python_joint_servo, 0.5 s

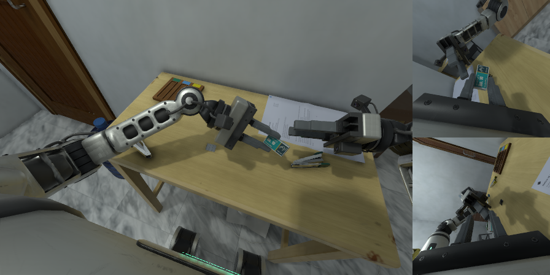R joints 20 33 -15 100 -64 79 -3, 408 -97 134, -6 99 -13, 43 -9 -90, 35. L joints 32 30 -46 109 -89 53 -108, 386 -50 97, 0 -94 -34, -47 30 -83, 27. Torso joints 306. Base. Head 18 52. Camera 111 23 421, 58 18 -79, 30 -95 0
right.servo_j([0.353, 0.574, -0.254, 1.743, -1.121, 1.373, -0.057])
right.gripper.move(0.035)
left.servo_j([0.562, 0.519, -0.800, 1.910, -1.551, 0.920, -1.890])
left.gripper.move(0.027)
torso.move(0.306)
base.move(0.000, 0.000, 0.000)
head.move(0.306, 0.913)

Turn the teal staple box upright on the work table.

right.servo_j([0.789, 0.463, -0.477, 1.437, -1.371, 1.610, -0.595])
left.servo_j([0.737, 0.448, -0.968, 1.912, -1.904, 1.161, -0.930])
left.gripper.move(0.026)
